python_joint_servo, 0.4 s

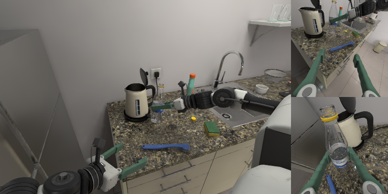R joints 8 76 4 105 -23 2 88, 611 -524 173, 83 34 -45, 24 -93 -27, 55. L joints 91 11 -94 106 -17 -27 -101, 456 -237 173, 23 -87 -43, -97 -26 1, 100. Torso joints 520. Camera 154 -58 635, 65 -54 -52, -64 -77 0
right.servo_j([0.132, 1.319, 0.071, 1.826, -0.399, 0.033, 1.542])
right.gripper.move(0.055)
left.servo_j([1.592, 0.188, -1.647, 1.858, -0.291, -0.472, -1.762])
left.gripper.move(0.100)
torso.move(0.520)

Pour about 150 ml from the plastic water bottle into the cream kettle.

right.servo_j([0.458, 1.226, -0.096, 1.747, -0.580, 0.069, 1.583])
right.gripper.move(0.052)
left.servo_j([1.595, 0.188, -1.645, 1.860, -0.293, -0.472, -1.760])
torso.move(0.519)
